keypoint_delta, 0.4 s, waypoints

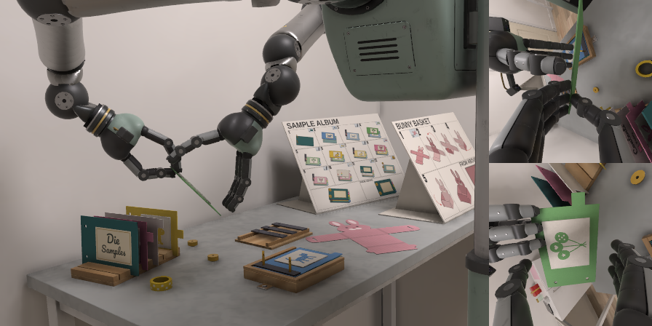R -84 171 1005, -66 73 -18, 71 68 19, 124, tips 0 -72 145, 23 70 147, 0 70 147, -23 70 147. L -151 152 1043, 76 62 20, -60 78 -16, 0, tips 0 8 144, 23 -6 146, 0 -6 146, -23 -6 146. Base. Camera 376, -1 14 99, 100 4 0

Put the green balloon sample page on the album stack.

R494522497513500507461473490t500515500i500482500m500483500r500482500 L500500500497504500503497501t500486493i500508497m500508497r500509496 B500500500
